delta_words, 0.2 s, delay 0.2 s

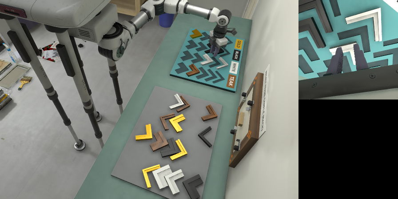R 381 825 999, 0 100 0, 38 0 -93, 24. Base. Camera 896, 0 79 62, 100 0 0

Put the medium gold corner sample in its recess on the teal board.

R left 68 near 88 cw 3 open 11
